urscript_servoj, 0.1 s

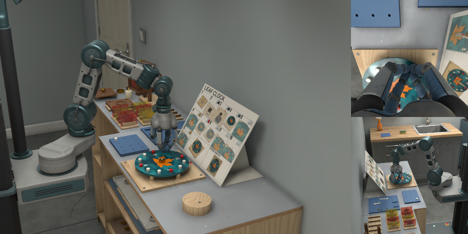R joints -40 71 10 111 0 58 13, 483 -70 55, 0 0 -100, 72 -69 0, 5, tips 0 -11 158, 11 0 159, 0 12 158, -11 0 159. Torso joints 584. Base. Camera -140 -1639 871, 37 85 -38, 92 -39 0
servoj([-0.7021, 1.2414, 0.1816, 1.9448, -0.0004, 1.0137, 0.2285])
rq_move(248)
set_thumb([0.000, -0.011, 0.158])
set_index([0.011, 0.000, 0.159])
set_middle([0.000, 0.012, 0.158])
set_ring([-0.011, 0.000, 0.159])
set_torso([0.584])
set_base([0.000, 0.000, 0.0000])

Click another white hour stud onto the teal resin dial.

servoj([-0.7007, 1.2399, 0.1879, 1.9480, -0.0006, 1.0074, 0.2286])
rq_move(239)
set_thumb([0.000, -0.015, 0.158])
set_index([0.015, 0.000, 0.159])
set_middle([0.000, 0.016, 0.158])
set_ring([-0.015, 0.000, 0.159])
set_base([0.000, 0.000, -0.0003])
